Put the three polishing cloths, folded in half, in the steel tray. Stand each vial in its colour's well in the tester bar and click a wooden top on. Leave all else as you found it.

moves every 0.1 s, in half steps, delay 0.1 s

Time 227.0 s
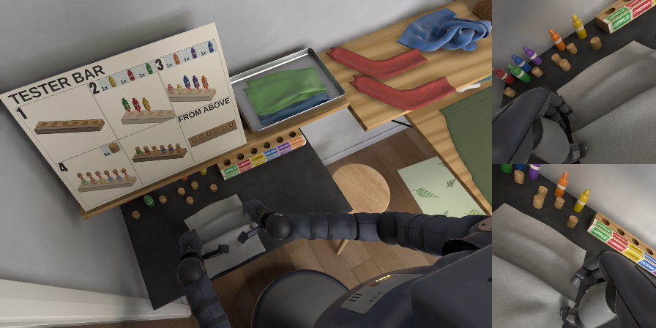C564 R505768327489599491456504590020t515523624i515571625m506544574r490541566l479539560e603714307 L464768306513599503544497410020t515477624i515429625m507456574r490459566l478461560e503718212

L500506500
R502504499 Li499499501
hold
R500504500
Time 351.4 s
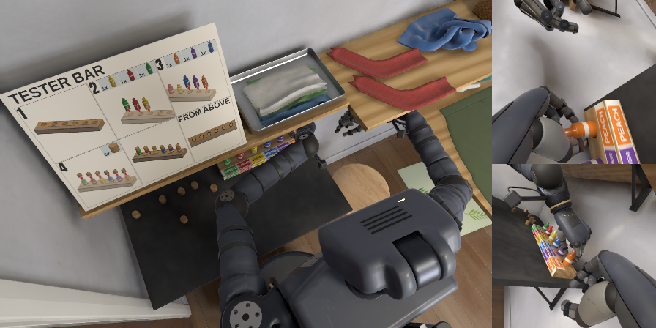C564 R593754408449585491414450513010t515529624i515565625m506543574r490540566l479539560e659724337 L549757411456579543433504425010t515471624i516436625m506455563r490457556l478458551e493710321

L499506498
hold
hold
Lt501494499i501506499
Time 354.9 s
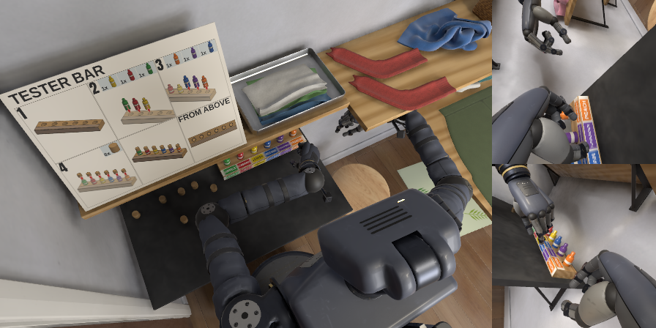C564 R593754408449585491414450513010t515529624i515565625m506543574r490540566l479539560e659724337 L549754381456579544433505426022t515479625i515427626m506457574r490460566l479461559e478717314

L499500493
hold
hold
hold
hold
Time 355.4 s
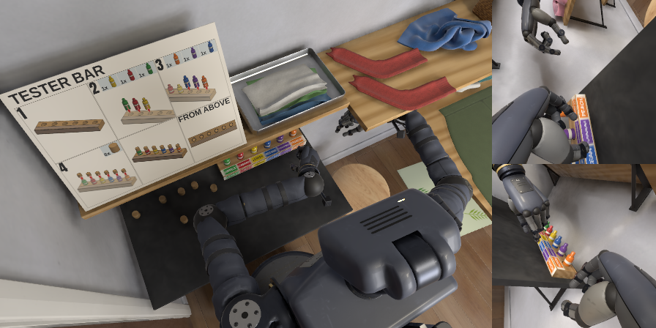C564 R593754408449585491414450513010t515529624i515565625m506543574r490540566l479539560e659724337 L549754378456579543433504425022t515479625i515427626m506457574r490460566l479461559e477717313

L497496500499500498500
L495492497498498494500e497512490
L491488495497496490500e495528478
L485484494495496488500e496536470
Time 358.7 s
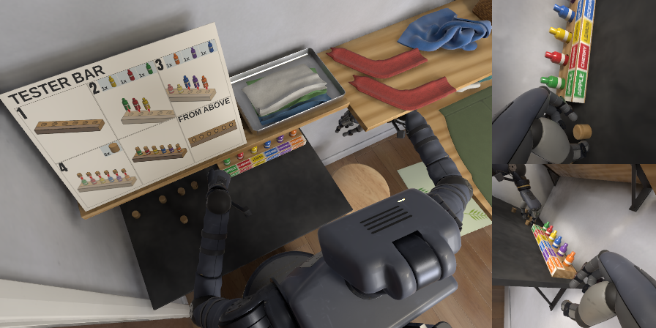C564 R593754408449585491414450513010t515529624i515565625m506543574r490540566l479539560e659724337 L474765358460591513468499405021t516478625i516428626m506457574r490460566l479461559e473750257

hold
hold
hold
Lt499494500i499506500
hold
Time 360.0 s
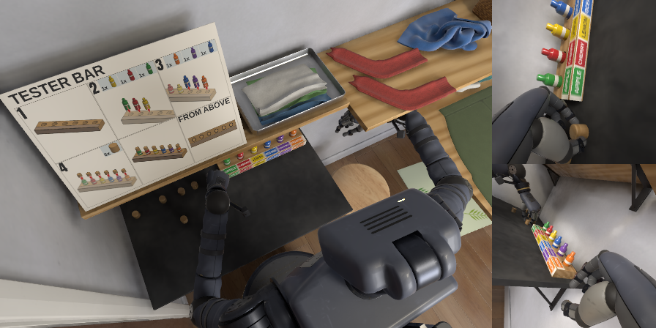C564 R593754408449585491414450513010t515529624i515565625m506543574r490540566l479539560e659724337 L474767358460591513468500405008t515471624i515439625m506457572r490460564l478461557e473750256

Lt503475491m500500497r500500497l501499498
Lm500500497l500500498
Lm500500497r500500497l500500498
Li504524490m500500497l500500498
Lm500500497r500499497l500499498
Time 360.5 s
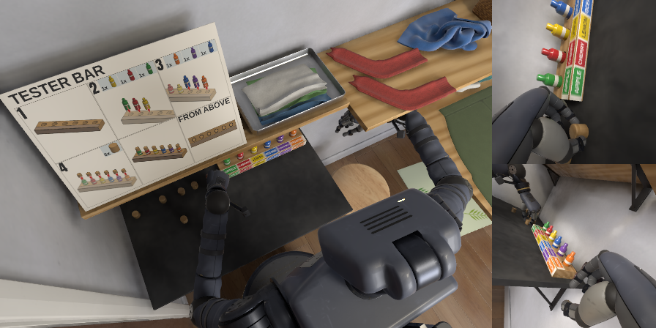C564 R593754408449585491414450513010t515529624i515565625m506543574r490540566l479539560e659724337 L474767358460591513468500405007t515470624i517439625m506456567r490460560l479460554e473750256

hold
Lt509477491i492523489m500499497l500499498
Lt507490497i490517492m500500499l500500499
Lt504502501i501500500m500500501r500501501l500501501
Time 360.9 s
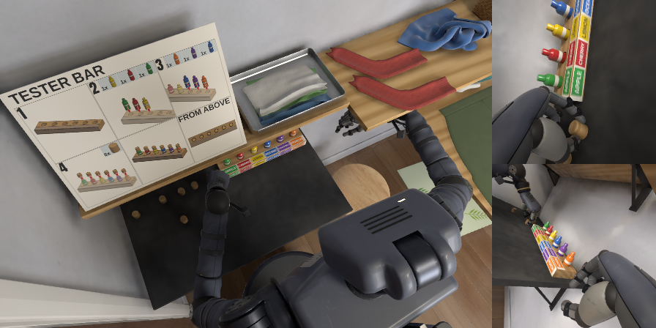C564 R593754408449585491414450513010t515529624i515565625m506543574r490540566l479539560e659724337 L474767358460591513468500405003t507466622i524441625m506456564r490459557l478459552e473750256

Lt504501501i506499500
Lt502501500i505498500r500500501
Lt501502500i503497500
Lt502507500i500491500m500501503r500500502l501500502
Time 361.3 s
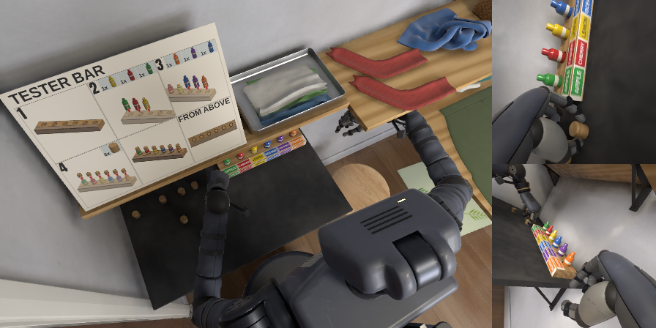C564 R593754408449585491414450513010t515529624i515565625m506543574r490540566l479539560e659724337 L474767358460591513468500405008t510470623i528439625m506456565r490460559l478460553e473750256

Lt504507501i495490501m500501506l501501502
Li489490501m500500506r500500502l501502503
Lt503502501i489496500m500499505r500500502l500501503
Lt502501500i494499499r500500502l500500502
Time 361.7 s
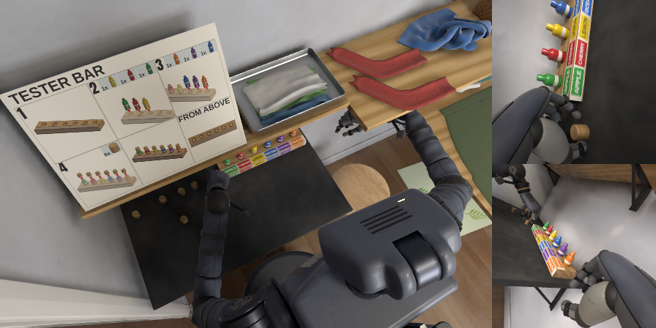C564 R593754408449585491414450513010t515529624i515565625m506543574r490540566l479539560e659724337 L474767358460591513468500405020t513477624i521428626m506457571r491460561l479462556e473750256

Li496501499m500500502r500500502l500500502
Lr500500502
Lr500500502l500500502
Lr500500502
Ll500499501
Lr499500501
hold
L499500498t500496500i500504500
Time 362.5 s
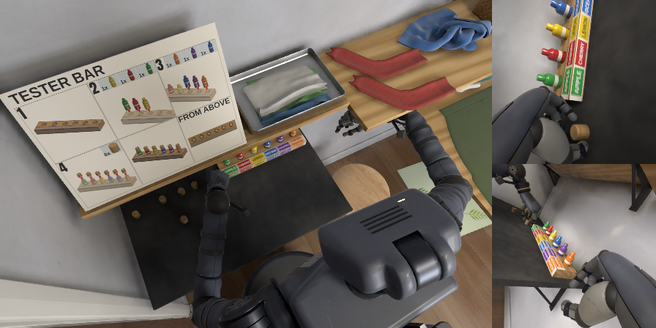C564 R593754408449585491414450513010t515529624i515565625m506543574r490540566l479539560e659724337 L474767358460591513468500405020t515478624i515428625m506457574r490460565l479461559e473750256

hold
L497500497t500496500i500504500
Lt500496500i500504500
Li500504500
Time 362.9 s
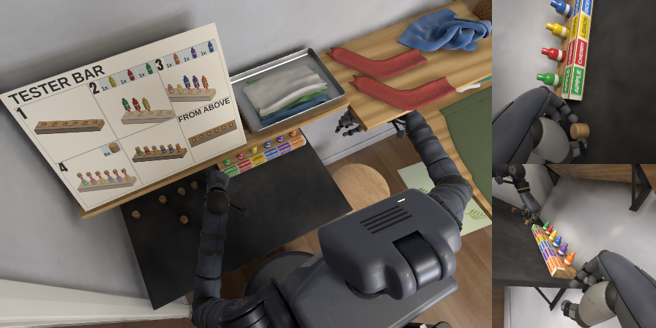C564 R593754408449585491414450513010t515529624i515565625m506543574r490540566l479539560e659724337 L473767358460591513468500405014t515474624i515432625m506457574r490460565l478461559e473750256

Lt500496500i500504500
Lt500496500i500504500
Lt500499500i500501500
Lt501496499i501505499m500500499r500500499l501500499
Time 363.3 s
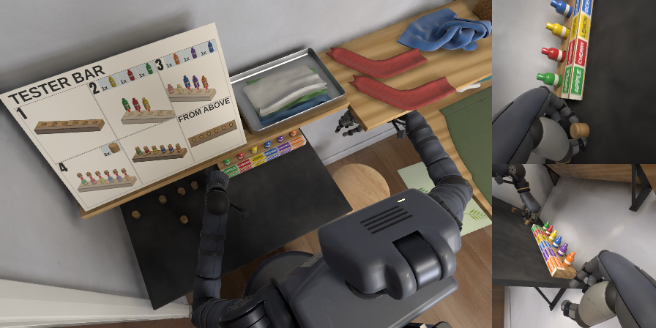C564 R593754408449585491414450513010t515529624i515565625m506543574r490540566l479539560e659724337 L473767358460591513468500405010t515471625i515435626m506457574r490460565l478461559e473750256

Lt501491497i501509497m500500497r500500497l501500497
Lt501490497i501511497
Lt501489497i502511497m500500497r500500497l501500497
Lm500500497r500500497
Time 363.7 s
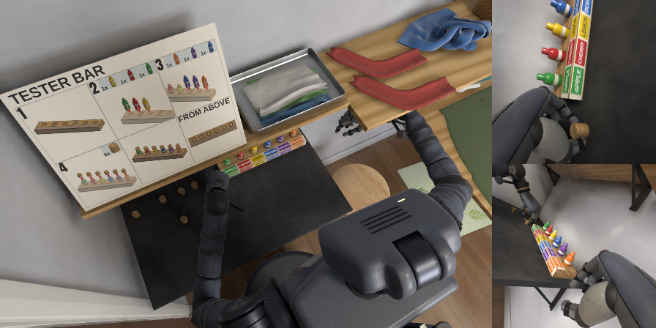C564 R593754408449585491414450513010t515529624i515565625m506543574r490540566l479539560e659724337 L473767358460591513468500405008t515470624i515437625m507456571r490460563l479461557e473750256

Lm500500497l500500498
L500492500i501510497m500500497r500499497l500500498
L500476500
L503458503m500500497r500499497l500499498
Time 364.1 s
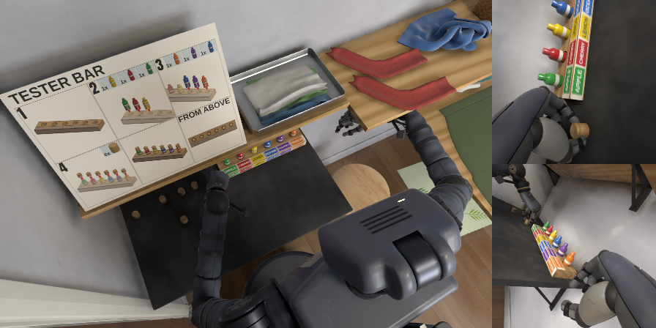C564 R593754408449585491414450513010t515529624i515565625m506543574r490540566l479539560e659724337 L473766358460591513468500405008t515470624i516437625m507456567r490460559l479461554e473750256

L505444509
L508438516m500500497r500499498l500499498
L512438521
L519448531
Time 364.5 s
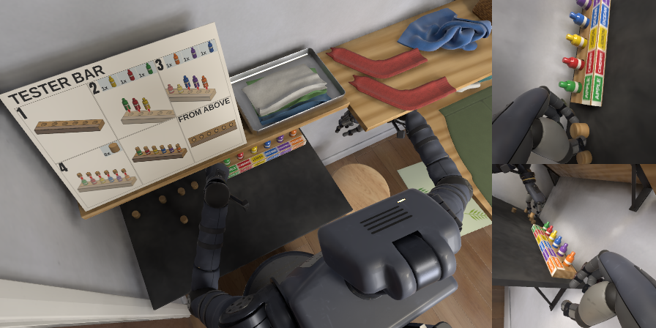C564 R593754408449585491414450513010t515529624i515565625m506543574r490540566l479539560e659724337 L475753360460591514468500405008t515470624i516437625m507456564r490459557l478459552e471748263

L522464545m500499499r500498499l500499499
L527476553499500498500e507482565
L530482558497500497500e490470563
L526488556e478464555
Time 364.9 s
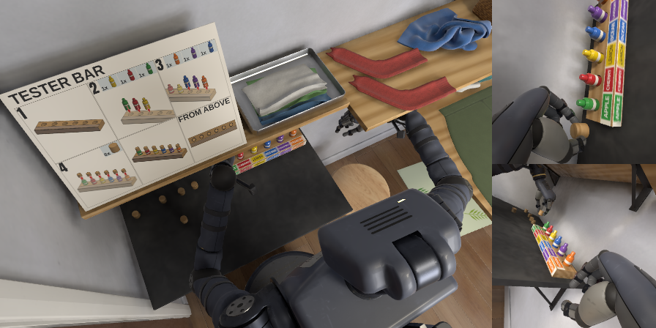C564 R593754408449585491414450513010t515529624i515565625m506543574r490540566l479539560e659724337 L481745372461591512468499405009t515470624i516437625m507455563r490457556l478458551e472743280

L521496553e479466544
L516504541e486474530
L511508525502500499500e492484515
L505508512e494494505
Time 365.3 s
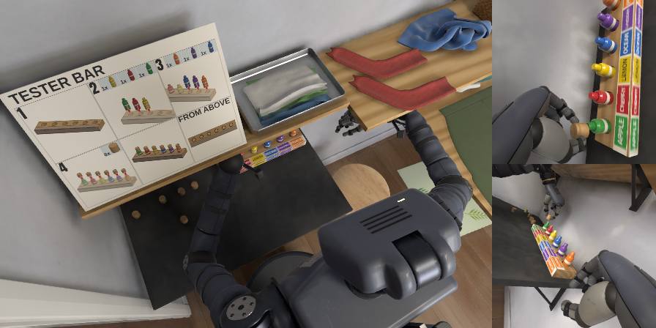C564 R593754408449585491414450514010t515529624i515565625m506543574r490540566l479539560e659724337 L485746381461591512468499405009t515470624i516437625m507455563r490457556l478458551e469737287

Le496498501
hold
hold
hold
L500502500
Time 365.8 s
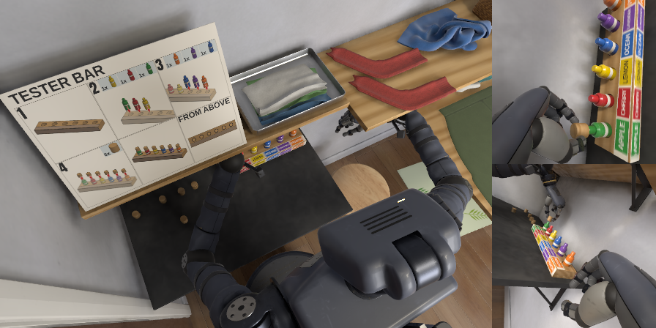C564 R593754408449585491414450513010t515529624i515565625m506543574r490540566l479539560e659724337 L485746382461591512468499405009t515470624i516437625m507455563r490457556l478458551e468736288

L498504501
L498506501
L500506500
L500508500
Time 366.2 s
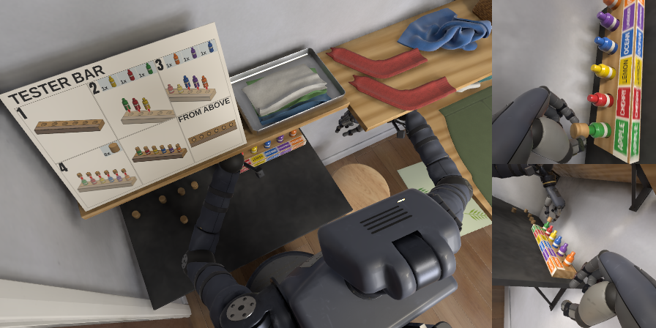C564 R593754408449585491414450513010t515529624i515565625m506543574r490540566l479539560e659724337 L485748382461591512468499405009t515470624i516437625m507455563r490457556l478458551e468737288

L500508500
L500506500
hold
hold
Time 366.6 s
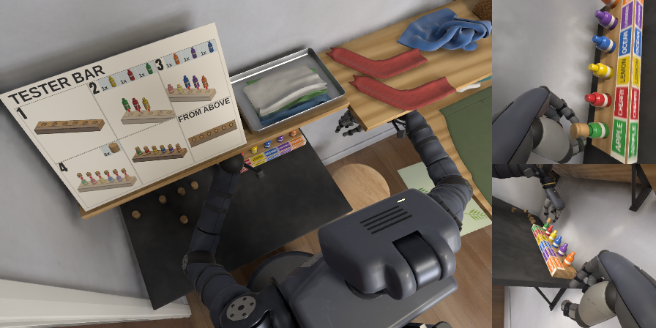C564 R593754408449585491414450513010t515529624i515565625m506543574r490540566l479539560e659724337 L485749382461591512468499405009t515470624i516437625m507455563r490457556l478458551e468737287

hold
L500502500
L500506500
L499508498
L499508498
L500506500
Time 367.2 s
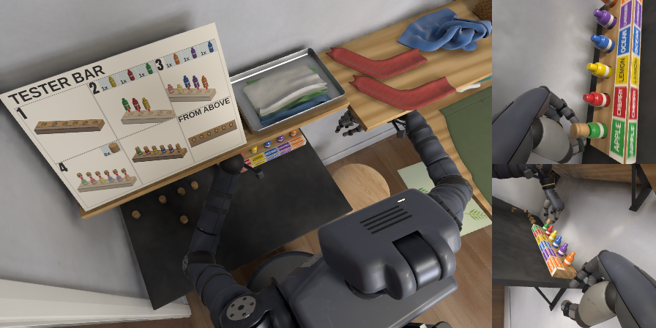C564 R593754408449585491414450513010t515529624i515565625m506543574r490540566l479539560e659724337 L485750382461591512468499405009t515470624i516437625m507455563r490457556l478458551e468738286

L500504500t502489497
hold
hold
L500502500
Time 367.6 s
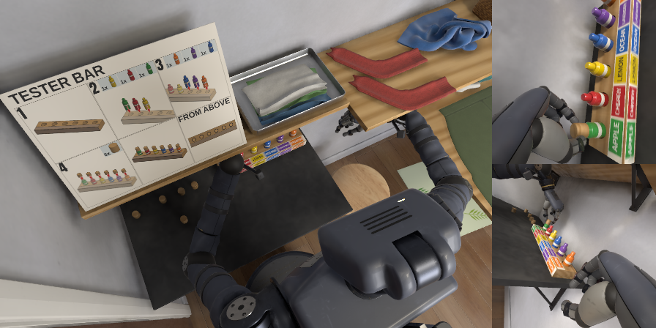C564 R593754408449585491414450513010t515529624i515565625m506543574r490540566l479539560e659724337 L485751382461591513468499405009t515470624i516437625m507455563r490457556l478458551e468738286

L500504500
hold
L500506500
hold
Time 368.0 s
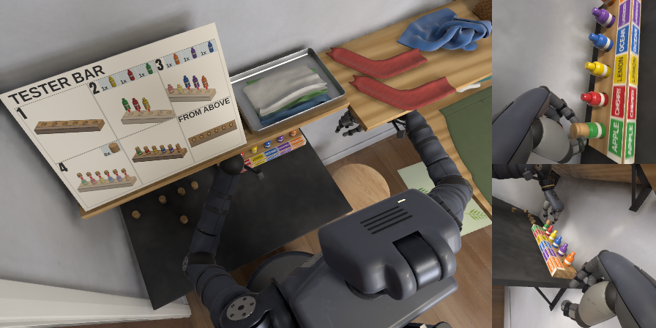C564 R593754408449585491414450513010t515529624i515565625m506543574r490540566l479539560e659724337 L485751382461591513468500405009t515470624i516437625m507455563r490457556l478458551e468738286

hold
hold
L499502498
L499504498
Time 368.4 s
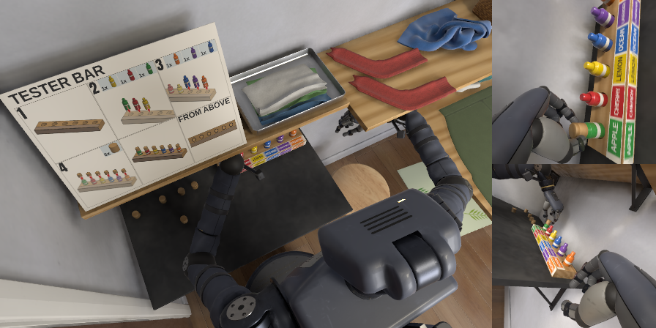C564 R593754408449585491414450513010t515529624i515565625m506543574r490540566l479539560e659724337 L485752382461591513468499405008t516470624i516437625m507455563r490457556l478458551e468738286

L500506500
L500506500
hold
hold
L500508500
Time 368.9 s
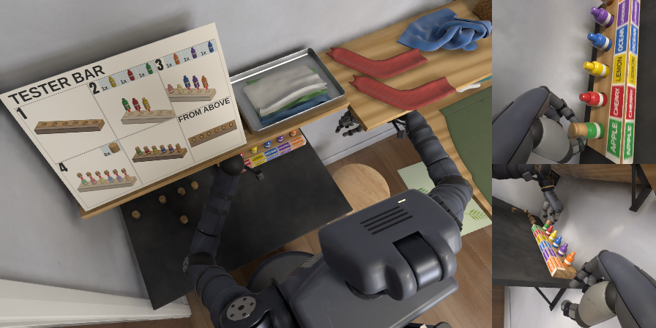C564 R593754408449585491414450513010t515529624i515565625m506543574r490540566l479539560e659724337 L485752382461591513468500405008t515470624i516437625m507455563r490457556l478458551e468738286

hold
L499510498
L497506500
hold
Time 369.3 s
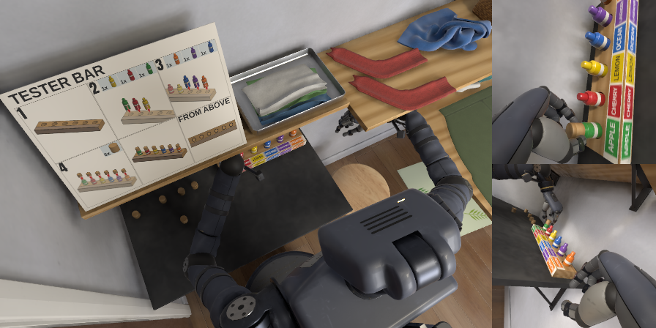C564 R593754408449585491414450513010t515529624i515565625m506543574r490540566l479539560e659724337 L485753382461591512468499405008t516470624i516437625m507455563r490457556l478458551e469738285

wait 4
L500500500
L500498500
L500496500
L500494500
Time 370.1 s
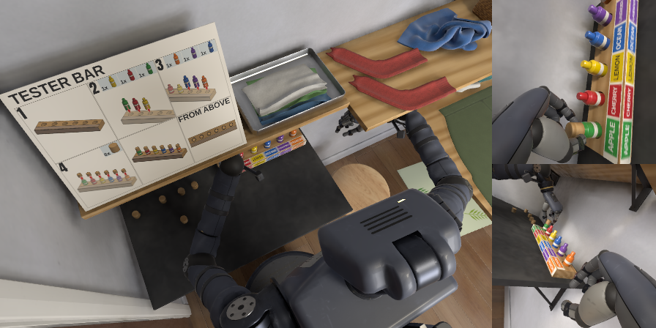C564 R593754408449585491414450513010t515529624i515565625m506543574r490540566l479539560e659724337 L485753382461591512468499405006t516468624i516438625m507455563r490457556l478458551e468738285

L500494500
L500496500
hold
hold
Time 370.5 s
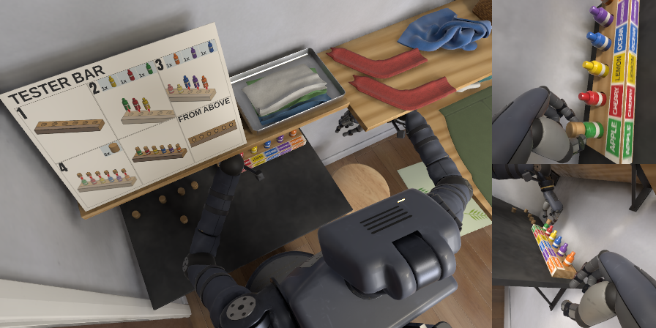C564 R593754408449585491414450513010t515529624i515565625m506543574r490540566l479539560e659724337 L485752382461591513468499405007t516469624i516438625m507455563r490457556l478458551e468738286

hold
L500496500
L500492500
L500488500
L500486500
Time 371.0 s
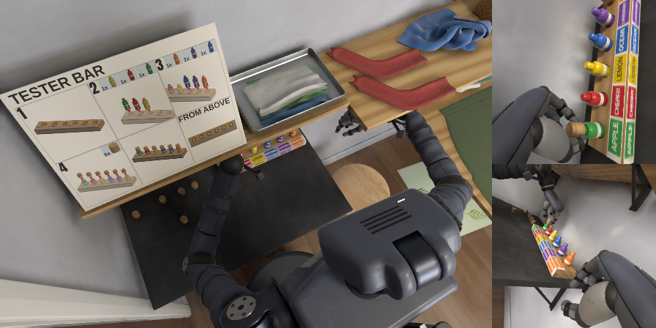C564 R593754408449585491414450513010t515529624i515565625m506543574r490540566l479539560e659724337 L485751382461591512468499405007t516469624i516437625m507455563r490457556l478458551e468738286

L500488500
L500492500t499490498i501511497
hold
hold
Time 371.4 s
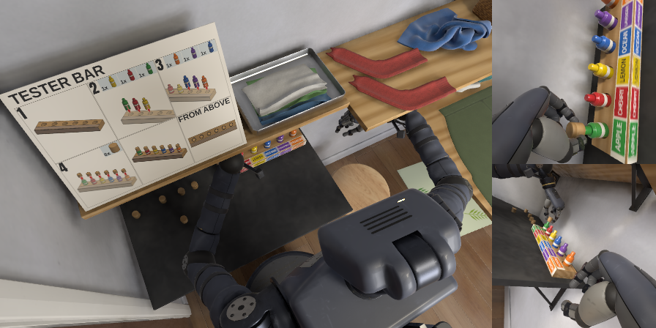C564 R593754408449585491414450513010t515529624i515565625m506543574r490540566l479539560e659724337 L485749382461591513468499405008t515469624i515438625m507455563r490457556l478458551e468737287

hold
L499502498
L500504497
L502508499
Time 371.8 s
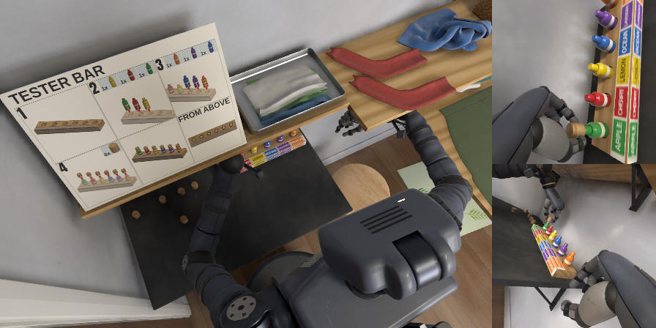C564 R593754408449585491414450513010t515529624i515565625m506543574r490540566l479539560e659724337 L485749382461591512468499405008t515470624i515437625m507455563r490457556l478458551e468737287

L500510500
L500510500
L500510500
L500508500
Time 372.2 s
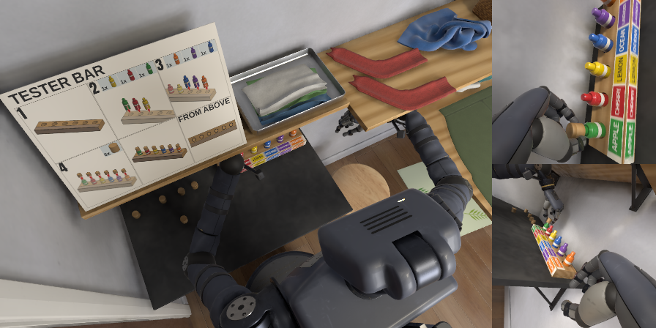C564 R593754408449585491414450513010t515529624i515565625m506543574r490540566l479539560e659724337 L485751382461591513468499405008t515470624i515437625m507455563r490457556l478458551e468738286

L499504498
L499502498
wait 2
L500502500t502484495i502515495
L500504500t502482494i503517494
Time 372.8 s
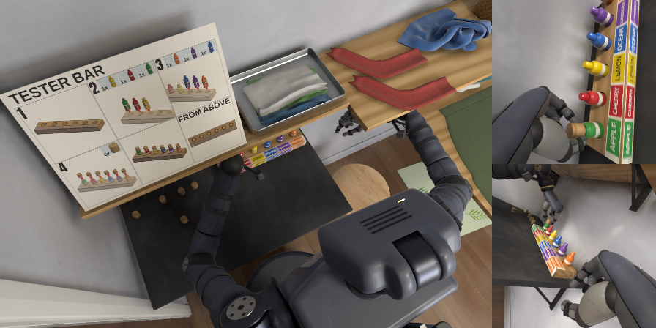C564 R593754408449585491414450513010t515529624i515565625m506543574r490540566l479539560e659724337 L485752382461591513468499405008t515470624i515437625m507455563r490457556l478458551e468738286

L500506500t502481494i503518494
L500506500i503519494
L500508500
L500510500
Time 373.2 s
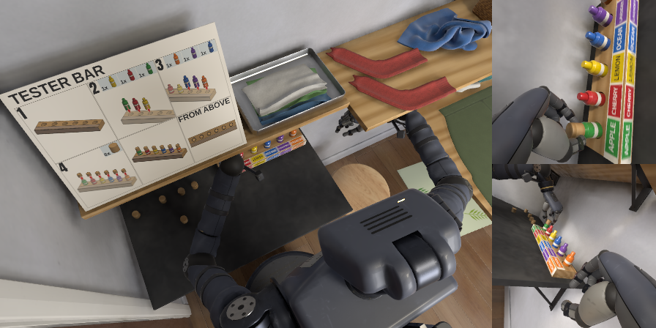C564 R593754408449585491414450513010t515529624i515565625m506543574r490540566l479539560e659724337 L485753382461591513468499405008t515469624i515437625m507455563r490457556l478458551e469738285

L499512498
hold
hold
L498512501t504480493i504521492
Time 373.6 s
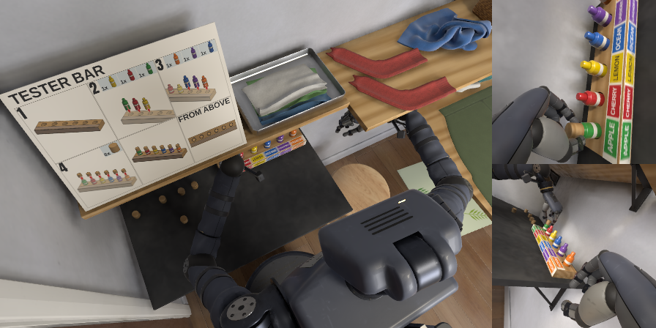C564 R593754408449585491414450513010t515529624i515565625m506543574r490540566l479539560e659724337 L485753382461591513468500405007t514469624i515437625m507455563r490457556l478458551e469739285

Lt504478492i504522491
L499512498
L499512498
L497512500t505477492
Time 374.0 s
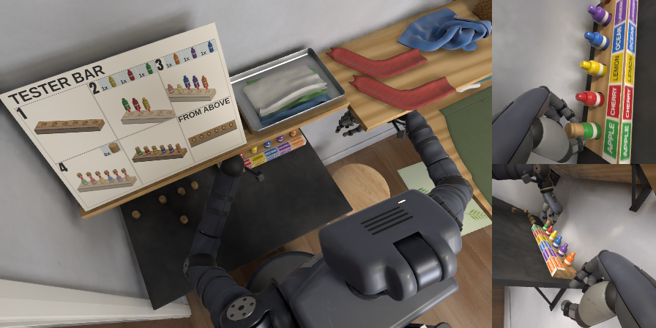C564 R593754408449585491414450513010t515529624i515565625m506543574r490540566l479539560e659724337 L485754382461591513468500405007t514469624i515438625m507455563r490457556l478458551e469739285

hold
hold
L497512500
hold
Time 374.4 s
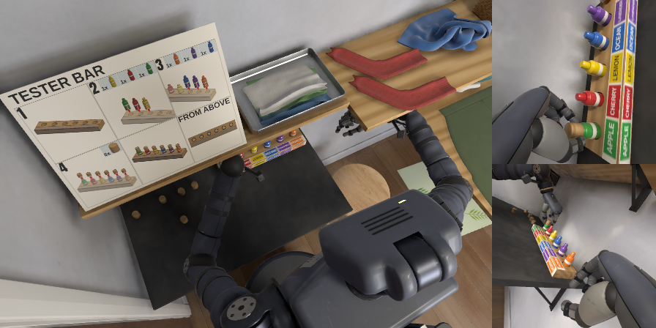C564 R593754408449585491415450513010t515529624i515565625m506543574r490540566l479539560e659724337 L485754382461591513468500405007t514469624i515438625m507455563r490457556l478458551e469739285

L497514497
hold
L497514500
hold
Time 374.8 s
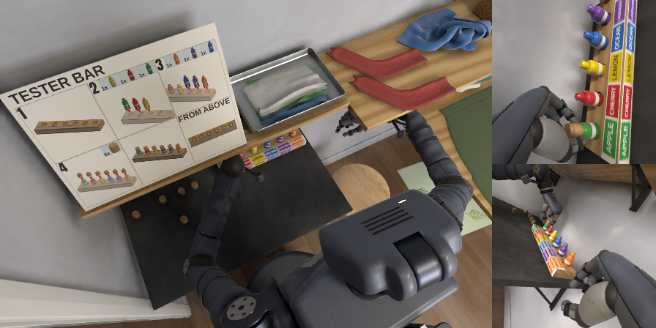C564 R593754408449585491415450513010t515529624i515565625m506543574r490540566l479539560e659724337 L485754382461591513468500405007t514469624i515438625m507455563r490457556l478458551e469739285

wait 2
L497508500t505479493i503519493
Lt505481494i503517494
L497504500t504482495i503516495
L499500498t504483495
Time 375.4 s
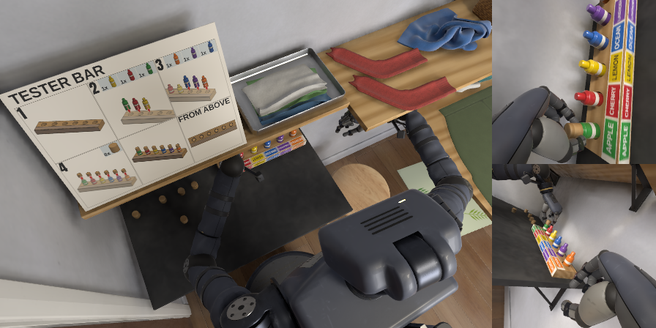C564 R593754408449585491414450513010t515529624i515565625m506543574r490540566l479539560e659724337 L485754382461591513468500405008t515469624i515438625m507455563r490457556l478458551e469739285

L499498498t503483495i502515495
L499496498t503484495
L500494500t502484495i502515495
hold
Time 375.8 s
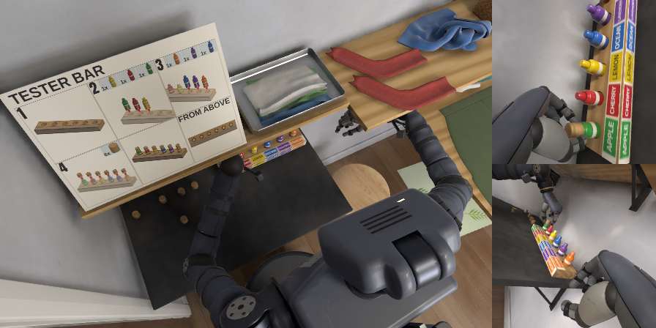C564 R593754408449585491414450513010t515529624i515565625m506543574r490540566l479539560e659724337 L485753382461591512468499405008t517470624i515438625m507455563r490457556l478458551e469739285

hold
Lt500485496i502514496
hold
hold
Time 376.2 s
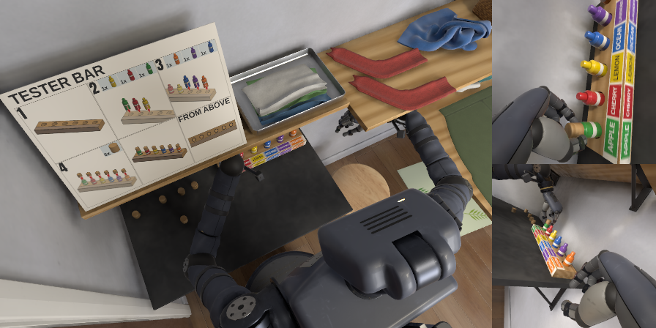C564 R593754408449585491414450513010t515529624i515565625m506543574r490540566l479539560e659724337 L485753382461591512468499405008t516469624i515437626m507455563r490457556l478458551e469739285

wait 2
L500502500
L500504500
L499504498
hold
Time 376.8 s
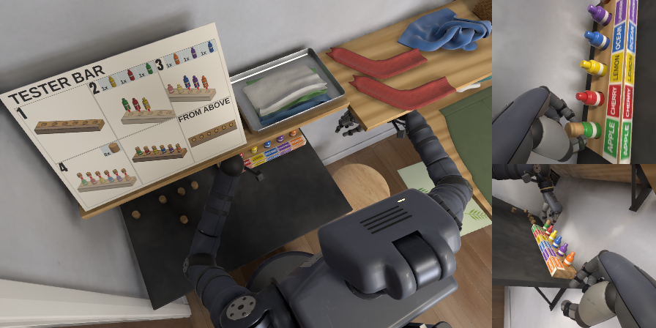C564 R593754408449585491414450513010t515529624i515565625m506543574r490540566l479539560e659724337 L485754382461591512468499405008t516469624i515437626m507455563r490457556l478458551e469739285

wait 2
Lt500493498i501508498
Lt500501500i500501500
Lt500502500i500499500
Lt500502500i500497500
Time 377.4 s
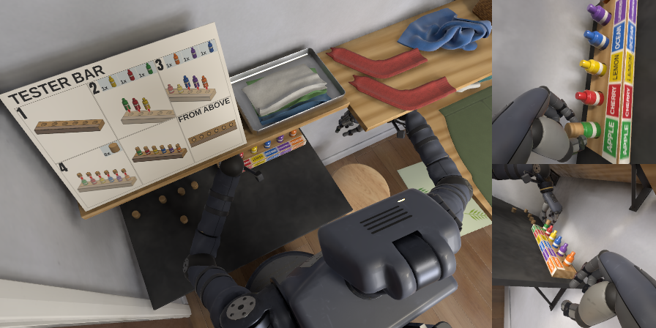C564 R593754408449585491414450513010t515529624i515565625m506543574r490540566l479539560e659724337 L485754382461591513468499405010t516471625i515436626m507455563r490457556l478458551e469739285

Lt500503500i500496500
Lt500507500i500493500m500500502r500501502l500501501
Lm500501506r500503503l501503503
Lt499504500r500502506l501502505
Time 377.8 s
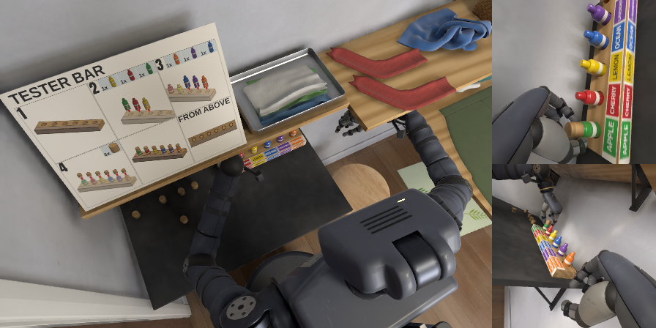C564 R593754408449585491414450513010t515529624i515565625m506543574r490540566l479539560e659724337 L485754382461591512468499405018t516476625i515430626m507456564r490458557l478459551e469739285

Lm499500506r500501504
Lm499500506
Lm500500502r500500502l500499503
Lm500500502
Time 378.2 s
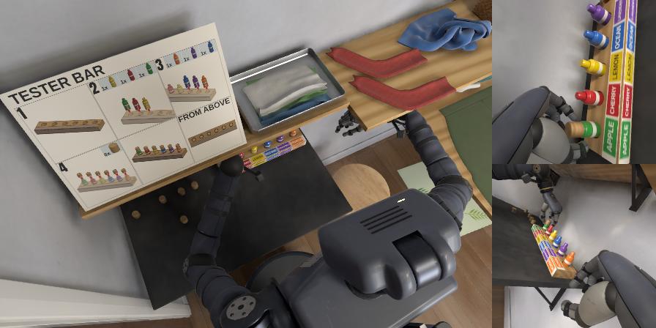C564 R593754408449585491414450513010t515529624i515565625m506543574r490540566l479539560e659724337 L485754382461591512468499405021t515478625i515428626m506456571r490459561l478461556e469739285

Lm500500502r500500502l500500502
Lr500500502l500500501
Lr500500502
Lr500500502l501500501
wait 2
